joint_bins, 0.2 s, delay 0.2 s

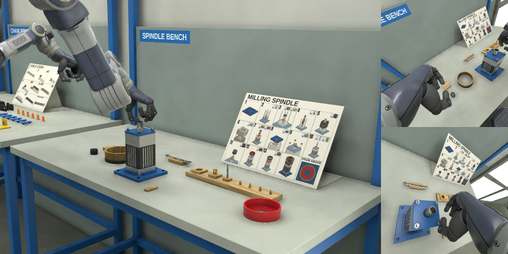R joints 1 31 -56 80 -12 -94 83, 493 -31 1046, -1 0 -100, 85 -53 0, 7, tips 17 31 106, 18 63 108, 6 43 74, -10 40 66, -22 39 59. L joints 76 38 -52 88 65 -86 -21, 463 352 1152, -8 -33 -94, -97 25 -1, 8, tips 18 -30 106, 18 -64 108, 6 -43 74, -10 -40 66, -21 -39 59. Torso joints 843. Base. Camera -478 -1222 1382, 70 68 -22, 70 -71 1

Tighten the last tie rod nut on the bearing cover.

150 125 118 136 143 152 85 18 128 128 128 128 128 128 128 128 128 128 128 128 128 128 128 128 128 128 128 128 128 128 23 128 128 128 128 128 128 128 128 128 128 128 128 128 128 128 128 128 128 128
